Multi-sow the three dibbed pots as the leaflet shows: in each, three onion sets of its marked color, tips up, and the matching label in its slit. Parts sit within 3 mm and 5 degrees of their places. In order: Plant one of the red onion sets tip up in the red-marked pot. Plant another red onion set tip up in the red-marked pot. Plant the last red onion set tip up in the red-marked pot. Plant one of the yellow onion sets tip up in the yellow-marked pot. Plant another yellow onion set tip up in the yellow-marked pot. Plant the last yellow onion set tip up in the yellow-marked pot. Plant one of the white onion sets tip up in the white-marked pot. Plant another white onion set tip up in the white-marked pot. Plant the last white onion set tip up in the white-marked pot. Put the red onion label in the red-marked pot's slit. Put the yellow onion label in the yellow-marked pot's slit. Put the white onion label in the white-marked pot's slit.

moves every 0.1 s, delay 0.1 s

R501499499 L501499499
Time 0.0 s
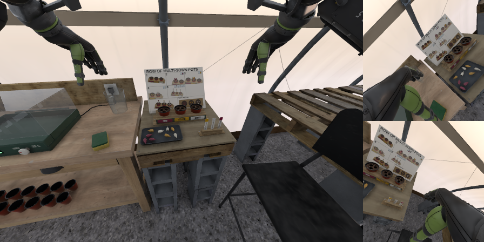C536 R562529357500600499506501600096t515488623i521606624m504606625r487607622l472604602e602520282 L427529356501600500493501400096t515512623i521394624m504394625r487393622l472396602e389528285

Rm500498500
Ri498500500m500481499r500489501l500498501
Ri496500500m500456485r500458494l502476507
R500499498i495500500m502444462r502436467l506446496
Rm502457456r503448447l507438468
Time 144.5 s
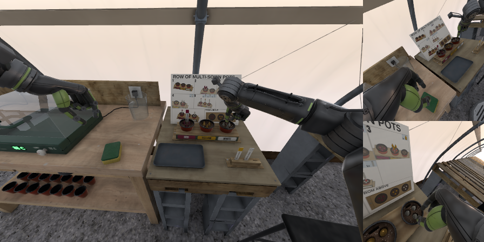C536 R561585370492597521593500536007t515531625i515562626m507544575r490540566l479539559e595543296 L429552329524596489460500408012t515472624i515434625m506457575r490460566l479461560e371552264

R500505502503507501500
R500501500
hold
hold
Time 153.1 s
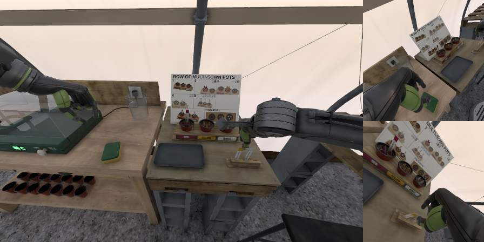C536 R559583330518598503518494598010t515530624i515567626m507544575r490540566l479539560e617541276 L429552329524596489460500408012t515472624i515434625m506457575r490460566l479461560e371552264

R496512500500499500500
R497515500
R499513499
R499509499
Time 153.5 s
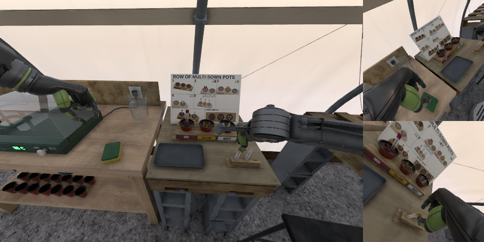C536 R559589330518598503517494598010t515530624i515567626m507544575r490540566l479539560e617543277 L429552329524596489460500408012t515472624i515434625m506457575r490460566l479461560e371552264

R499505499
R499502499
hold
hold
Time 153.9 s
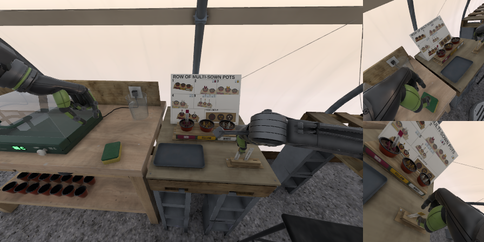C536 R558591330518598503518494598010t515530624i515567626m507544575r490540566l479539560e617545277 L429552329524596489460500408012t515472624i515434625m506457575r490460566l479461560e371552264

Rt500504500i500496500
hold
Ri501496500
Rt500503500i501495500
Rt500503500
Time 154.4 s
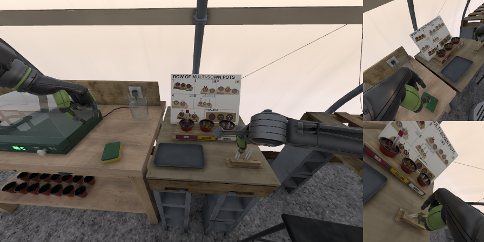C536 R558591330518598503518494598005t515533624i515563626m507544575r490540566l479539560e617545277 L429552329524596489460500408012t515472624i515434625m506457575r490460566l479461560e371552264

Rt500503500i500495500
Rt500503500i500495500
Rt500503500i501494500
Rt500504500i501494499
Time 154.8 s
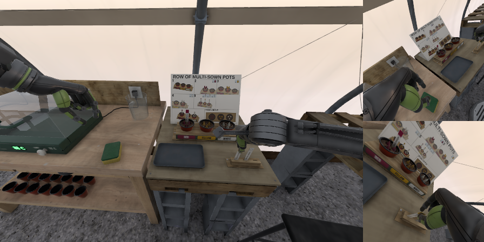C536 R558591330518598503518494598000t515537624i516558626m507544575r490540566l479539560e617545277 L429552329524596489460500408012t515472624i515434625m506457575r490460566l479461560e371552264

hold
Rt500504500
Rt500502499i500496499m500500499r500500499
Rt500506498i501491497m500500497r500500497l500501498
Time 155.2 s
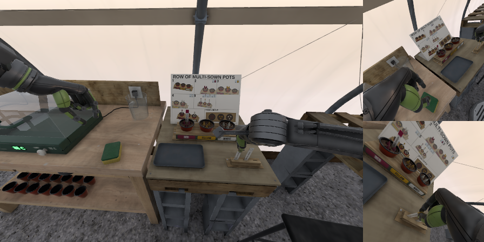C536 R558591330518598503518494598000t515539624i517553626m507544575r490540566l479539560e617545277 L429552329524596489460500408012t515472624i515434625m506457575r490460566l479461560e371552264

Rt501507497i502489496l501500497
Rt501508497m500500497r500500497
R500498499m500500497r500500497l501501497
R500493499i501492497m500500497r500500497l501501497
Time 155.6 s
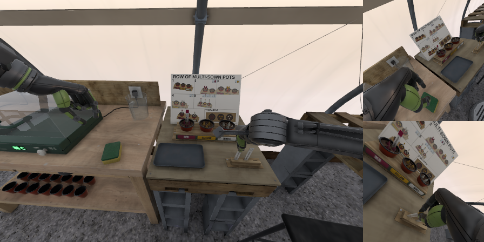C536 R558591330518598503518494598000t515539624i517551625m507544572r490540563l479539557e617545277 L429552329524596489460500408012t515472624i515434625m506457575r490460566l479461560e371552264

R499487499m500500497r500500497
R499481499m500500497r500500497l500500498e498489499
R499476499e499487498
R499474499m500500497r500501497l500500498e498488499
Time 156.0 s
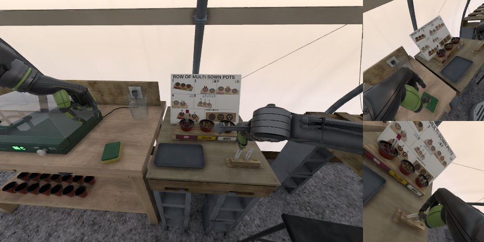C536 R558586330518598503517494598000t515540624i517551625m507544568r490540560l479540554e617542277 L429552329524596489460500408012t515472624i515434625m506457575r490460566l479461560e371552264

R498473501e496488501
R495468510m500500497l500501498
R491464519
R485471530m500501498r500501499
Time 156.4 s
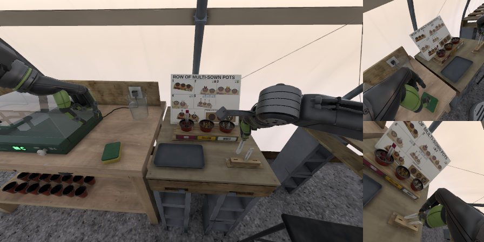C536 R558576331518598503518494598000t515540624i517551625m507544565r490541558l479540552e615537277 L429552329524596489460500408012t515472624i515434625m506457575r490460566l479461560e371552264

R481481539
R480489542
R481494541r499501499l500501499e470494522
R482497539
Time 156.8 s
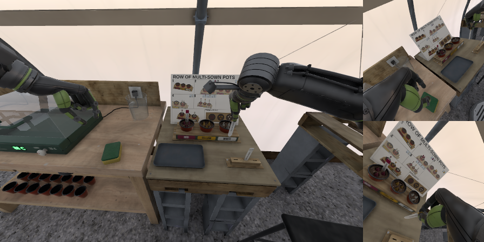C536 R551565348518598502517495598000t515540624i517551625m507545563r490542557l478541551e604532287 L429552329524596489460500408012t515472624i515434625m506457575r490460566l479461560e371552264

R483498536
R484500534
R486501532501501500500
R487501529
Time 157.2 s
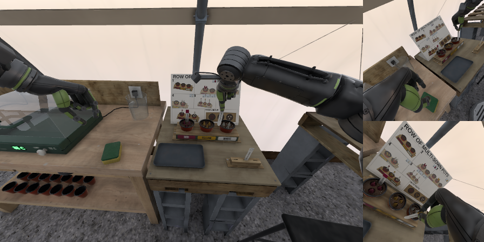C536 R544564365518598502518495598000t515540624i517551625m507545563r490542556l478542551e592531295 L429552329524596489460500408012t515472624i515434625m506457575r490460566l479461560e371552264

R488502526
R489504524
R490505521
R492506517e482503507
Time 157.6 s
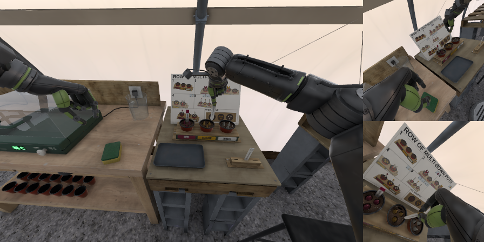C536 R539566377518598502518495598000t515540624i517551625m507545563r490542556l478542551e581533300 L429552329524596489460500408012t515472624i515434625m506457575r490460566l479461560e371552264

R494506514e485502505
R496508509
R497510504
R499509502
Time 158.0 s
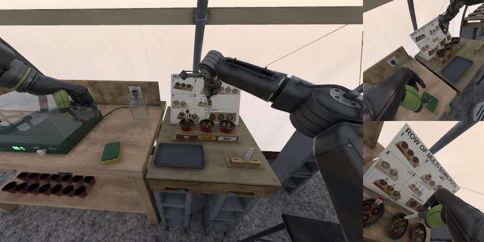C536 R536569383518598502518495598000t515540624i517551625m507545563r490542556l478542551e575534303 L429552329524596489460500408012t515472624i515434625m506457575r490460566l479461560e371552264

R499507501
hold
R500501499
hold
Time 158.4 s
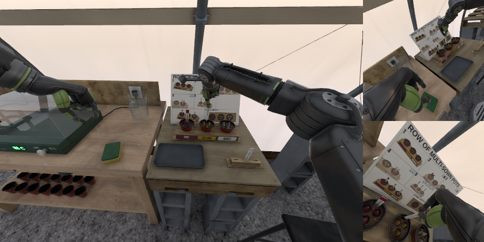C536 R535573385518598502518495598000t515540624i517551625m507545563r490542556l478542551e575536303 L429552329524596489460500408012t515472624i515434625m506457575r490460566l479461560e371552264

hold
hold
R501501499500500501500
R502503499
R502504499
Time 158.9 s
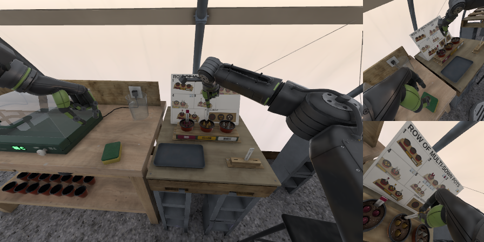C536 R536573385517598502518495598000t515540624i517551625m507545563r490542556l478542551e575536303 L429552329524596489460500408012t515472624i515434625m506457575r490460566l479461560e371552264

R501503499
R501504499
R500504499
R500504499
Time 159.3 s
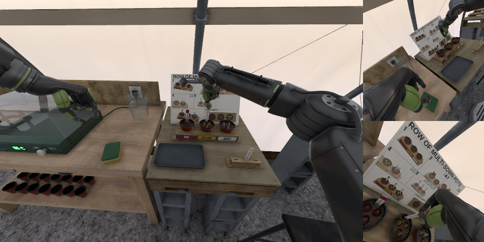C536 R536575385517598502518495598000t515540624i517551625m507545563r490542556l478542551e576537303 L429552329524596489460500408012t515472624i515434625m506457575r490460566l479461560e371552264

R500504498
hold
hold
hold
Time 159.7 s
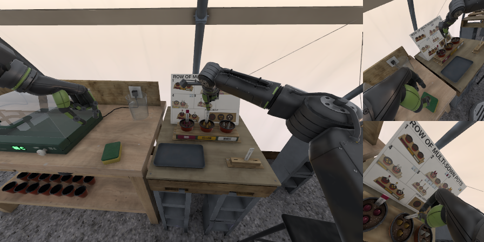C536 R536577385517598502518495598000t515540624i517551625m507545563r490542556l478542551e576538304 L429552329524596489460500408012t515472624i515434625m506457575r490460566l479461560e371552264

R500504499
R500508499
R501509499
R501507499
R500505499500500501500
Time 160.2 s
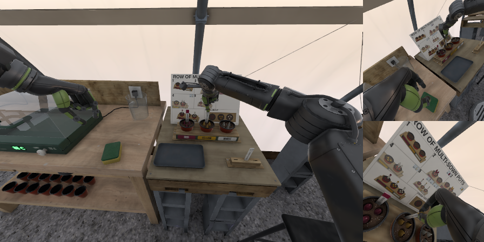C536 R536580385517598502518495598000t515540624i517551625m507545563r490542556l478542551e577540304 L429552329524596489460500408012t515472624i515434625m506457575r490460566l479461560e371552264

R500504499
hold
hold
hold
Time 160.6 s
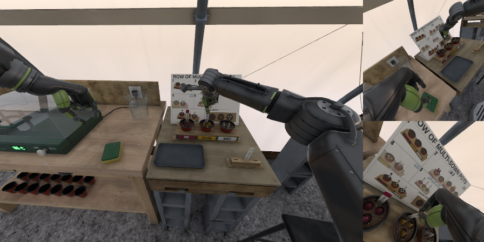C536 R536582385516599502518495598000t515540624i517551625m507545563r490542556l478542551e577541304 L429552329524596489460500408012t515472624i515434625m506457575r490460566l479461560e371552264

Rt501504499i501496499
Rt500501500i500499500
Rt500498500i500502500
Rt500496500i499504500
Rt500490500i498511499m500499503r500499502l500499501
Rt500490500i498511499m500499505r501497503l501498505
Rt500495500i499508500m500497506r500498506l500499504
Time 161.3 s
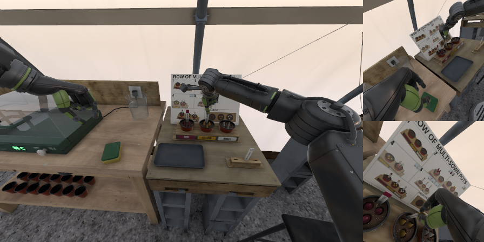C536 R536582385516599502518495598000t515535624i516556625m507545563r490542556l478542551e577541304 L429552329524596489460500408012t515472624i515434625m506457575r490460566l479461560e371552264

Rm500499506r500499504l501498504
R500496498m499501504r500500503l501499504
R500492498m499501504r500500502l501499504
R500486499i500499500r500500502
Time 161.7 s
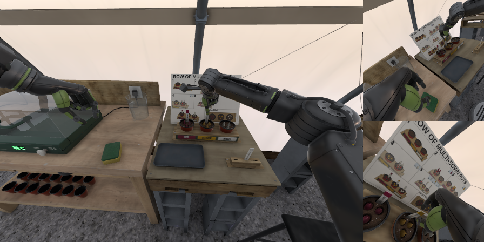C536 R536581385517599502519495598008t515530624i515564625m507543571r490540562l478539556e577541304 L429552329524596489460500408012t515472624i515434625m506457575r490460566l479461560e371552264

R500482499m500500502r500500502
R503482494m500500502r500500502l500500501
R508486485r500500502e512491494
R516491474e526492489
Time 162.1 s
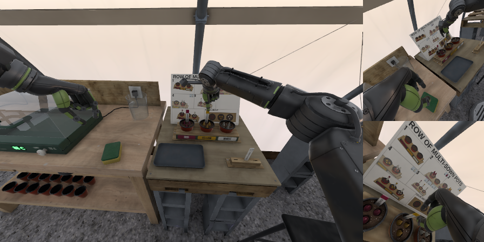C536 R536575384517599502518495598008t515530624i515564626m506543573r490540564l479539559e577538303 L429552329524596489460500408012t515472624i515434625m506457575r490460566l479461560e371552264

R524495463e538496484
R528497456500500499500e543500480
R529499453r500500501e543500476
R528501453e540500474
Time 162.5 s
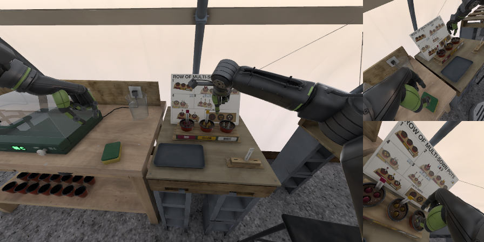C536 R545572370517598503518494598008t515530624i515563626m506543574r490540565l478539559e592535296 L429552329524596489460500408012t515472624i515434625m506457575r490460566l479461560e371552264

R528503454
R528504455
R528506454500499500500
R527509455
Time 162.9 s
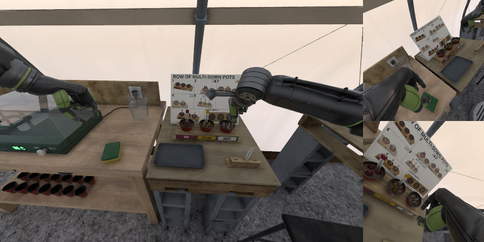C536 R557573350517598503518493598008t515530624i515563626m506543574r490540566l478539559e609536284 L429552329524596489460500408012t515472624i515434625m506457575r490460566l479461560e371552264

R526514456
R522517464
R514518476
R506515487
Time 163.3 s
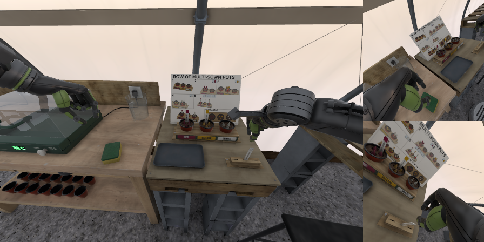C536 R567579333517598504517493598008t515530624i515563626m506543574r490540566l478539559e621542270 L429552329524596489460500408012t515472624i515434625m506457575r490460566l479461560e371552265

R502508495
Re499496499
R499500499
hold
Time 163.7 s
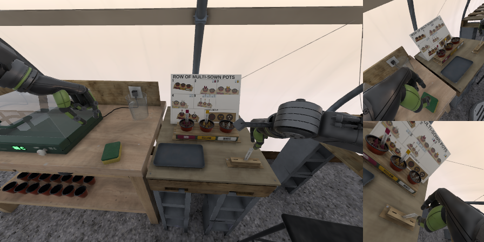C536 R569583330518598503517493598008t515530624i515563626m506543574r490540566l478539559e624544266 L429552329524596489460500408012t515472624i515434625m506457575r490460566l479461560e371552265

hold
hold
R498496503500495498500t500502500i500497499
R497494507499489497500t501506499i501492498m500500497r500501498l501501498
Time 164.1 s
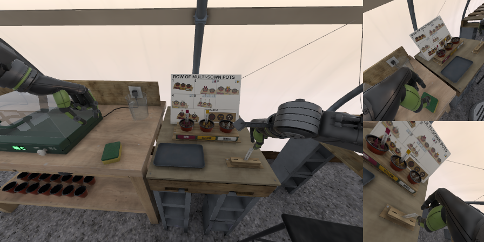C536 R569583330518598504516494598008t515530624i515563625m506543574r490540566l478539559e624543267 L429552329524596489460500408012t515472624i515434625m506457575r490460566l479461560e371552265

R495494513499485496500t500501500i500498500m500501500r500501500l501500500
R494495518499483495500t501505499i501495499m500500498r500501498l500500499
R494497521500482495500t499498501i499504501m500500502r500500501l500500501
R493498521500482495500l500500501
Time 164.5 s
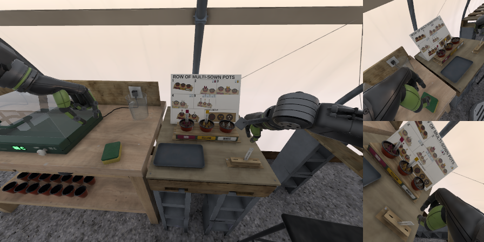C536 R568581335522597506497495600003t515534624i516559625m506544573r490541565l479539559e623543268 L429552329524596489460500408012t515472624i515434625m506457575r490460566l479461560e371552265

R493498521500483495500
R494498521501483496500t500498500
R494499521501482496500
R494500520501482495500
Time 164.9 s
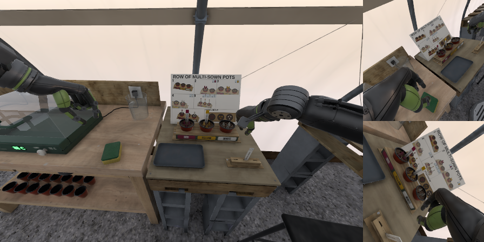C536 R566581347527595513467496594006t515532624i515562625m506544575r490540566l479539560e621544271 L429552329524596489460500408012t515472624i515434625m506457575r490460566l479461560e371552264

R494501520502482495500
R494501520502482496500
R494502520502482496500
R494503520502482496500e494502509
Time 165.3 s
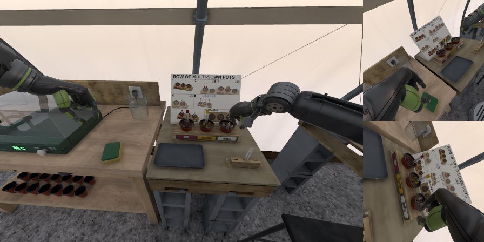C536 R564582355528594521445498584006t515531624i515562625m506544575r490540566l479539560e619545274 L429552329524596489460500408012t515472624i515434625m506457575r490460566l479461560e371552264

R494504520503482496500e493500509
R495505520503482496500e493505510
R495507518503482496500e493507510
R496509517503482497500
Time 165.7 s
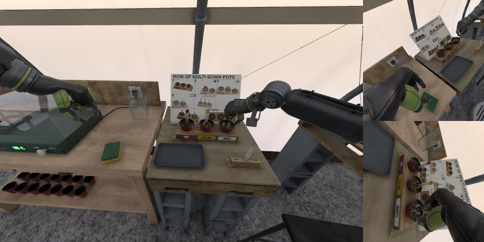C536 R561584366526591533423500563006t515531624i515562625m506544575r490540566l479539560e616546278 L429552329524596489460500408012t515472624i515434625m506457575r490460566l479461560e371552264

R497509511503484497500
R498508505503487498500
R499504501502493499500
R500501500501497499500
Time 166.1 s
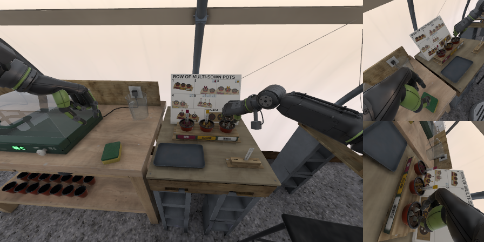C536 R560588371521589541411501545006t515531624i515562625m506544575r490540566l479539560e615549281 L429552329524596489460500408012t515472624i515434625m506457575r490460566l479461560e371552264

hold
R499500499
hold
hold
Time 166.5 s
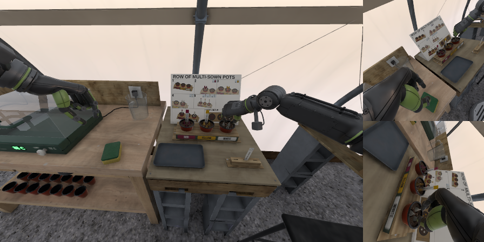C536 R560588371521588542410501544006t515531624i515562625m506544575r490540566l479539560e615550281 L429552329524596489460500408012t515472624i515434625m506457575r490460566l479461560e371552264

hold
R499505498500500501500
R498511497
R498513497
R498511498
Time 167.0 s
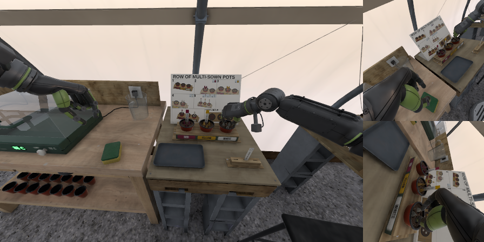C536 R560591370521588542410500544006t515531624i515562625m506544575r490540566l479539560e615551281 L429552329524596489460500408012t515472624i515434625m506457575r490460566l479461560e371552264

R499508499
R499504500
R498501500
R497499501
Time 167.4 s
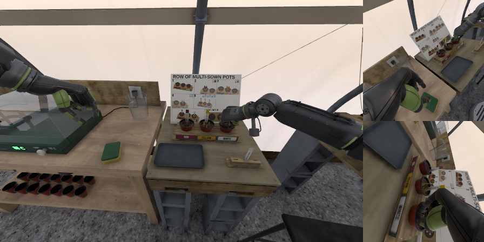C536 R560595370521588542410500544006t515531624i515562625m506544575r490540566l479539560e615553281 L429552329524596489460500408012t515472624i515434625m506457575r490460566l479461560e371552264

R497499501
R497499501
hold
hold
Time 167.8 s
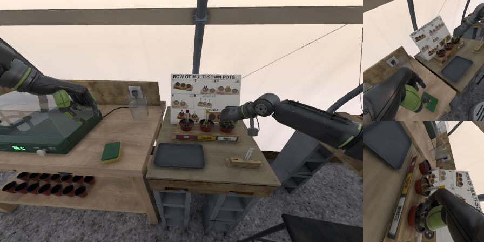C536 R559595371521588542410500544006t515531624i515562625m506544575r490540566l479539560e615553281 L429552329524596489460500408012t515472624i515434625m506457575r490460566l479461560e371552264

hold
Rt500501500
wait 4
R498498499
hold
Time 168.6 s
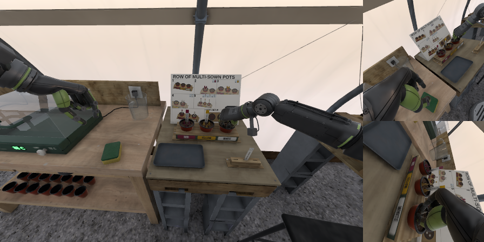C536 R559595371521588542410500544006t515531624i515562625m506544575r490540566l479539560e615553282 L429552329524596489460500408012t515472624i515434625m506457575r490460566l479461560e371552264

hold
hold
R499499500
R498499500499500500500
hold
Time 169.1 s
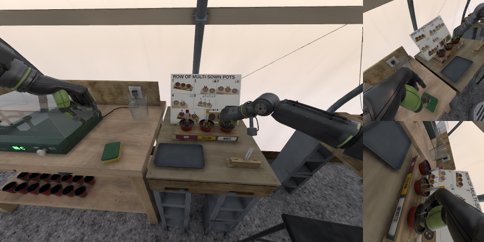C536 R558595371521588542410500544006t515531624i515562625m506544575r490540566l479539560e614553282 L429552329524596489460500408012t515472624i515434625m506457575r490460566l479461560e371552264

hold
hold
R500499499501500500500
R501499498
R501498497
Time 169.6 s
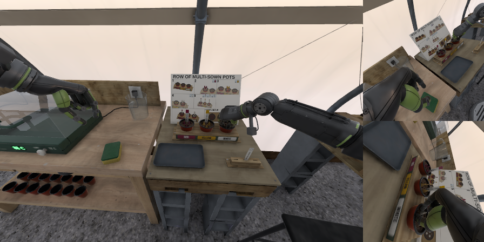C536 R558595372521589542410500544007t515531624i515562625m506544575r490540566l479539560e614553282 L429552329524596489460500408012t515472624i515434625m506457575r490460566l479461560e371552264

R501496497
R501492497
R501488497
R500486498
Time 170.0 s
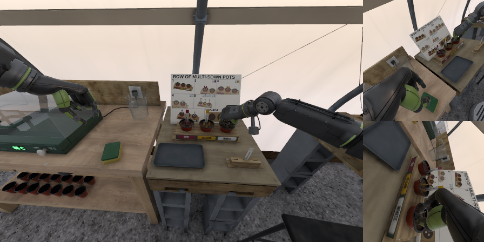C536 R559593371521589542410500544006t515531624i515562625m506544575r490540566l479539560e615552281 L429552329524596489460500408012t515472624i515434625m506457575r490460566l479461560e371552264

R500486499
R499491499
R499496499
hold
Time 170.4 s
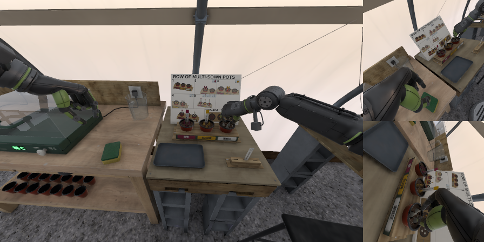C536 R559589371521589542410500544006t515531624i515562625m506544575r490540566l479539560e615551281 L429552329524596489460500408012t515472624i515434625m506457575r490460566l479461560e371552264

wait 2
R501501502t500503499i500498499m500500499
R503503505t501507498i501493498m500500497r500500498l500500498
R502507504t500502500i500498500m500500499r500499500l501500500e498499502
R500509501t500504499i500496499m500500499r500500498l500500499e499500501
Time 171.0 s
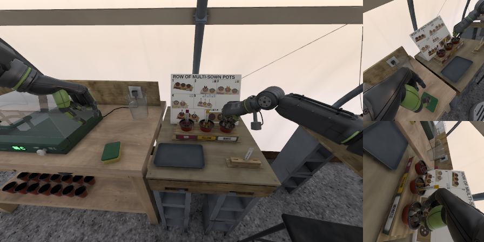C536 R560589372521589542410500544002t515534624i516559624m506544574r490540566l479539559e614551282 L429552329524596489460500408012t515472624i515434625m506457575r490460566l479461560e371552264

R499509499t500505499i500496499m500500497r500500497l500500497
R499508499t500497501i500503501m500500501r500500501l500500501
R500506499t500499500i500501500m500500501r500500501l500500501
R500503498t499495502i499505502r500500502
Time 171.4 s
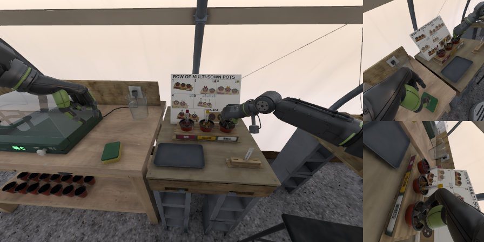C536 R560593372520589542410500544000t515538623i516555624m506544571r490540563l479539557e614552282 L429552329524596489460500408012t515472624i515434625m506457575r490460566l479461560e371552264

R500500497t500498501m500500501r500500501l500500501
R501499497m500500501
hold
hold
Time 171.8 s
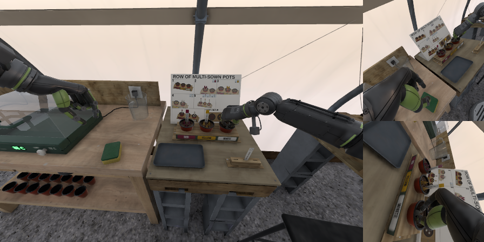C536 R561594372521589542410500544003t515533625i515560626m506544574r490540566l479539560e615552281 L429552329524596489460500408012t515472624i515434625m506457575r490460566l479461560e371552264

hold
R501499498
R502499497
R502499496
hold
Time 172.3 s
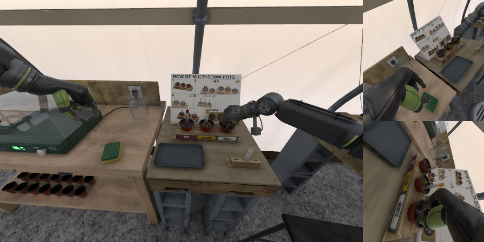C536 R562594371521589542410500544003t515533625i515560626m506544574r490540566l479539560e615552280 L429552329524596489460500408012t515472624i515434625m506457575r490460566l479461560e371552264

hold
hold
R500499499
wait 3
R499499499
R498499500t500499500
R497498500
R498496500
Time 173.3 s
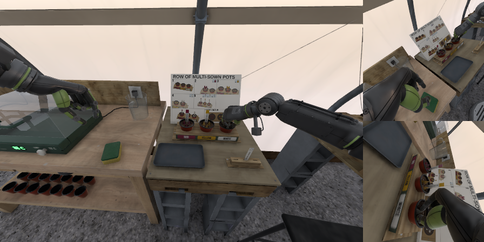C536 R562594371521589542410500544003t515534625i515560626m506544574r490540566l479539560e616552280 L429552329524596489460500408012t515472624i515434625m506457575r490460566l479461560e371552264

R498491499
R499488499
R499486499
R499486499
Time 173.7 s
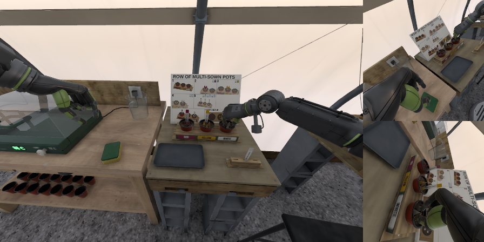C536 R561592371520589542410500544004t515533625i515560626m506544574r490540566l479539560e615551280 L429552329524596489460500408012t515472624i515434625m506457575r490460566l479461560e371552264

R499490499
hold
hold
hold
